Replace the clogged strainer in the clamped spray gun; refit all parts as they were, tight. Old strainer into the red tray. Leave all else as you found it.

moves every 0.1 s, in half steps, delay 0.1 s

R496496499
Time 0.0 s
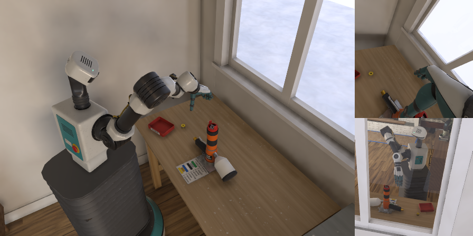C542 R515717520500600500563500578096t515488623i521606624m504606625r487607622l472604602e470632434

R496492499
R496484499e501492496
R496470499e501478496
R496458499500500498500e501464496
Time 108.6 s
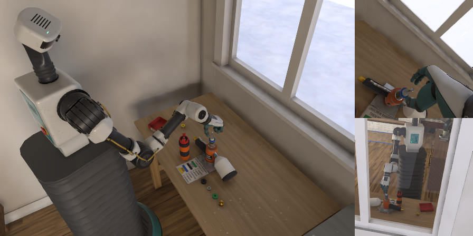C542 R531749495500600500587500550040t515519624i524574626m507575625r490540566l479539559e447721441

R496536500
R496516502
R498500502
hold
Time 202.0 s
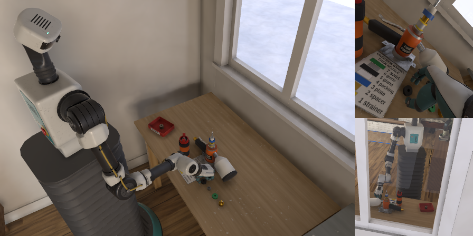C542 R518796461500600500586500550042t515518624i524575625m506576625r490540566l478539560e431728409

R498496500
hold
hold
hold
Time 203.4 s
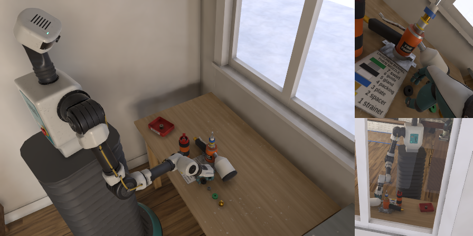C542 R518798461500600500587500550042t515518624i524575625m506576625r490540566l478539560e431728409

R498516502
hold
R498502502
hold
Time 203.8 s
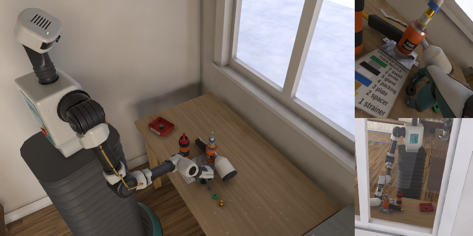C542 R518800461500600500587500549042t515518624i524575625m506575625r490540566l478539560e431728411

hold
Rt500506500i500494500m500494500
Rt500503500i500498500m500499500
Rt501509499i500496499m500497499r500500499l501501499
Rt501514497i499494499m500494498r500500497l501501497
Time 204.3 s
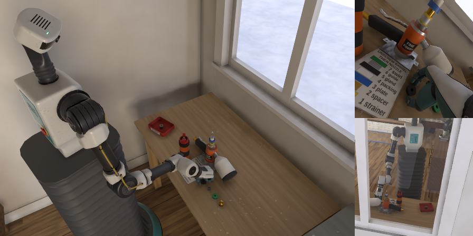C542 R518800461500600500587500549037t515520625i524572625m506573625r490540566l478539560e432728411

R500498500t501515497i499493499m500493498
R500494500t501511497i499494499m500494499r500500497l501500497
R500490500i500494499m500495499r500500497
R498480502t501508498r500500497l500500498
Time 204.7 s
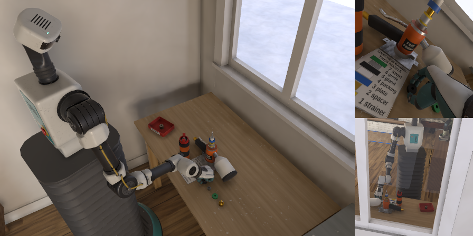C542 R518800461500600500587500549023t516530623i523568625m506568624r490540562l479540556e432728411

R498466502t500504500i500496500m500497500r500500497l500500498
R500436504m500498500r500500497l500500498
R502410506t500506499i499496499m500497500l500501498
R504390512t501509498i499495499m500496499r500501498l500501498
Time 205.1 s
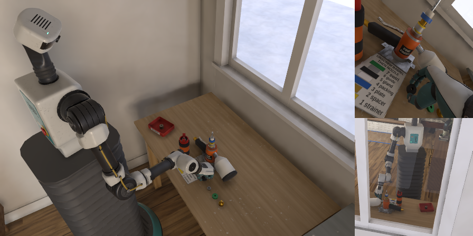C542 R518791462500600500587500549023t515529624i524567625m506567625r491540559l479540553e431728408

R503386518t501510498i499494499m500495499
R509384528t501512497m500495498l500501499
R513386535i499493498r499501499l500501499
R514390543t501513497i499492498m500493498
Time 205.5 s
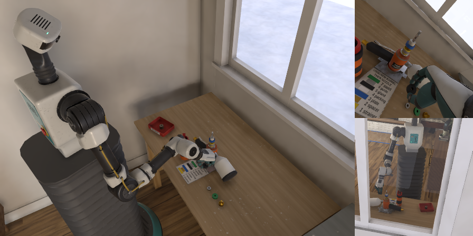C542 R520769465500600500587500549022t515530624i523567626m506567625r491541557l478541552e433727406

R516392549t501508498i500494499m500496499r499501499
R518396557t501509498r500502499
R522400563
R523408571
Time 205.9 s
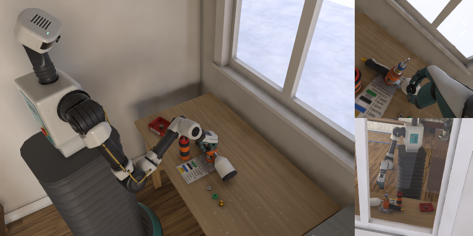C542 R523749475500600500587500549022t516529624i524567626m506566625r490542556l478542551e441726415

R527418579
R527446579
R525474573
R514510551
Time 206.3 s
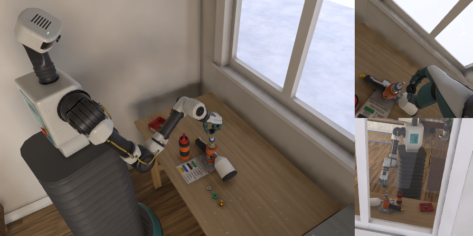C542 R529735490499600500587501549022t516529624i524567626m506566625r490543556l478542551e448722436

R507532528
R500530508
R498514502500500498500
hold
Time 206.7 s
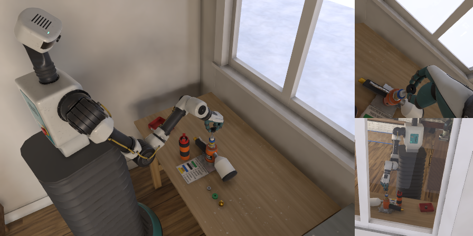C542 R531740496499600500587501549022t516529624i524567626m506566625r490543556l478542551e448720442

hold
hold
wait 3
R496496498
hold
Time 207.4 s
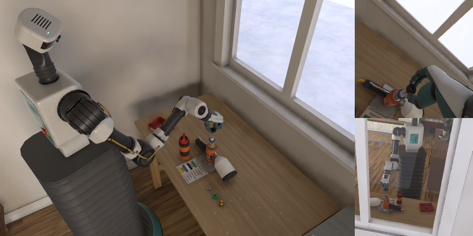C542 R531741496500600500587500549022t516529624i524567626m506566625r490543556l478542551e448720442

hold
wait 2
R494498498502500502500
R492502498506500502500
R492506498
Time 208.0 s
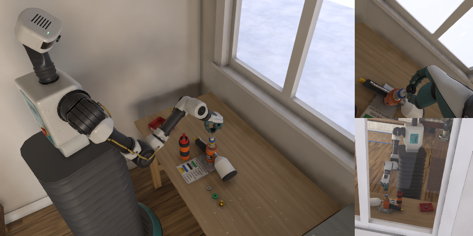C542 R530741495499600501587500549022t516529624i524567626m506566625r490543556l478542551e448720442

R496508498
R496508500
hold
hold
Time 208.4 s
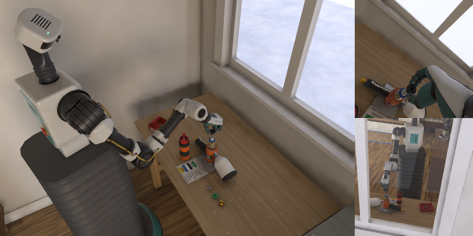C542 R530743495499600502587500549022t516529624i524567626m506566625r490543556l478542551e447721440

hold
hold
hold
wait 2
R496516502t502511497i498493498m500495499
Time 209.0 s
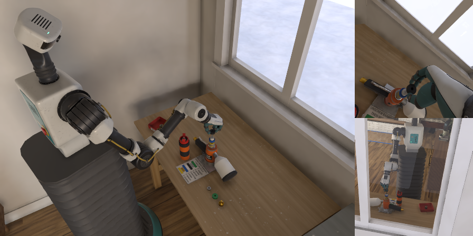C542 R530743495499600502587500549022t515529624i524567626m506567625r490543556l478542551e447721440

R496534502t503514496i498491497m500493498
R496544500t503516495i498490497
R496540500t503518494i499489497m500492497
R496530500t503520493i499488496m500491496
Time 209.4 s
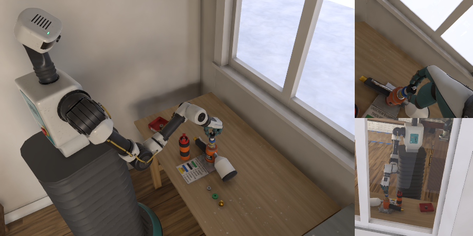C542 R530750495499600502587500549022t516530624i523567625m506566625r490543556l478542551e446722439

R496518502t503521493m500490496
R494504502i498487496
R494496502i498488497m500491497
hold
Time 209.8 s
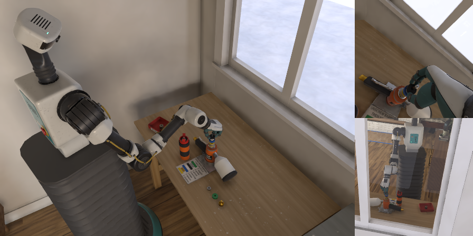C542 R530752495499600503587499549021t516530624i523567625m506566625r490543556l478542551e445723439

R496496502
hold
hold
R496498502500496500500t501510497i499493498m500495498
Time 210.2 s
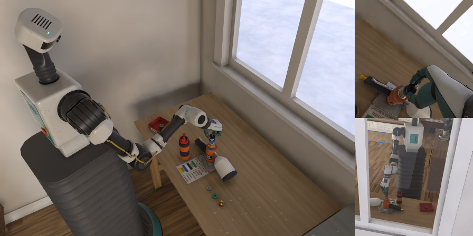C542 R530752495499600502587500549021t516530624i523567626m506566625r490543556l478542551e445723439

R496496502500494500500t500499500i500499500m500499500
R496496502500494500500t500498500i500502500m500502500
R496494502502494500500t500496500i500504500m500504500
R496482502t500493500i500507500m500507500r500499502l500499501
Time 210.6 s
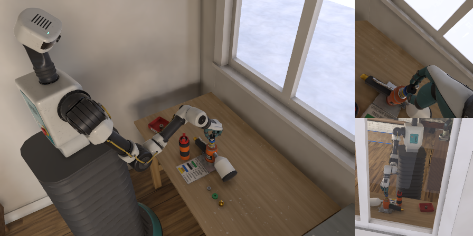C542 R530752495499600502585500552026t515528624i523569626m506568625r490543556l478542551e445722438

R498464500500498500500t500493500i500505500m500507500r500497503l500499503
R498444500m500502500r500498506l500499503
R498434496i500500499r500499504l501498506
R497438486l501499504
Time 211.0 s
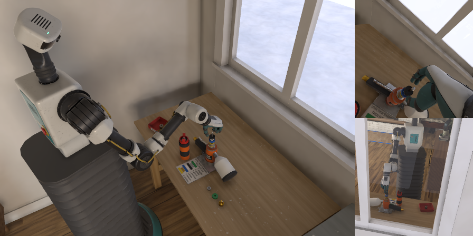C542 R530745495499600503585500553038t515521624i523574626m506574625r490540560l478540554e447722439

R495452470i500499500r500500502l501499504
R490490444498502500500r500500502l500500502
R487528423r500500502
R487560413r500500502l500500501
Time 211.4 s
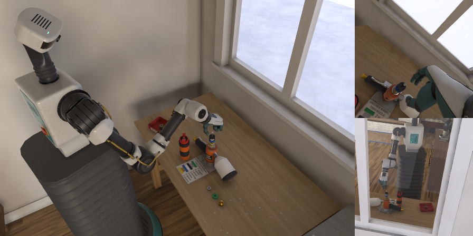C542 R529739487499600502585500553038t515521624i523573625m506573625r490540563l479539559e449722434

R487572415500502500500r500500502
R487582421498502498500r500500502
R489586428
R489590430498502500500
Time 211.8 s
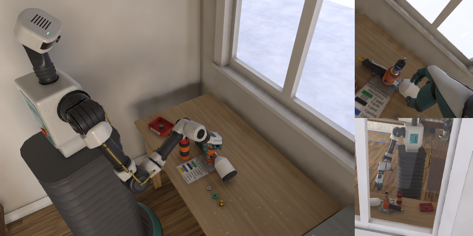C542 R527754471499600501585500552037t515521624i523573625m506573625r490540566l479539560e445724413

R491590434
R490596438498502500500
R492600442498502498500
R492602450
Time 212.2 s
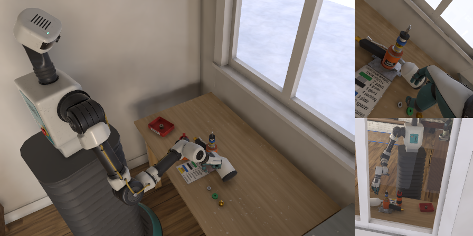C542 R525774457499600500586501551037t515521624i523573625m506573625r490540566l479539560e440724399

R494600458500502498500
R495588474
R496568490
R498538500
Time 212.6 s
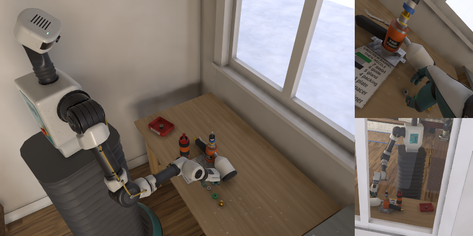C542 R524793450500600501587500550037t515521624i523573625m506573625r490540566l479539560e436724398

R498514502
hold
R500496502498502500500
hold
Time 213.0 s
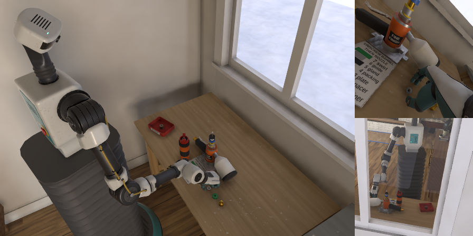C542 R524797450500600500587500550037t515521624i523573625m506573625r490540566l479539560e436725401

hold
R498498500
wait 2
R500498502
hold
R500498502
